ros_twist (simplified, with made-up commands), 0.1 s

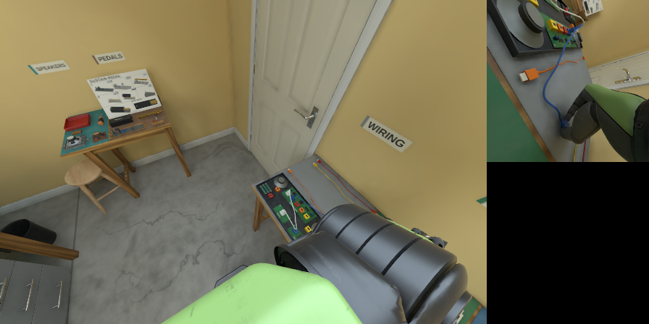R 120 -666 14, 6 -52 -85, 99 16 -3, 6, tips 14 32 124, 16 60 125, 7 44 67, -10 41 59. Base. Head -29 52. Camera 116 -34 836, 55 -30 -78, -48 -88 0

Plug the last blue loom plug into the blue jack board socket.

twist: {linear: {x: -0.006, y: -0.002, z: 0.005}, angular: {x: 0.00, y: 0.00, z: 0.00}}
gripper: {position: 0.000}
thumb: {thumb_x: 0.007, thumb_y: 0.089, thumb_z: -0.030}
index: {index_x: 0.015, index_y: -0.085, index_z: -0.030}
middle: {middle_x: 0.000, middle_y: 0.000, middle_z: 0.000}
ring: {ring_x: 0.000, ring_y: 0.000, ring_z: 0.000}
cmd_vel: {linear: {x: 0.000, y: 0.000}, angular: {z: 0.00}}
head: {pan: 0.00, tilt: 0.00}
